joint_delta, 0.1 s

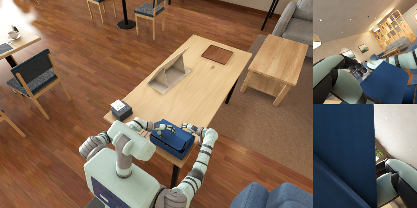R joints 57 13 1 60 113 -101 -43, 602 -39 58, 2 55 -83, 3 83 56, 30, tips 13 18 104, 18 60 105, 4 60 106. L joints 37 31 -24 132 63 -62 36, 446 -5 177, 20 -64 -74, -56 55 -62, 64, tips 14 -1 105, 17 -78 106, 3 -78 105. Torso joints 177. Base. Camera -112 -298 1195, 54 37 -76, 56 -83 -1

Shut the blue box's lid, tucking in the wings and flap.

R500500501499500501499501t500500500i500500500m500500500 L480497490481491533460502t498502500m500500500 B500500500
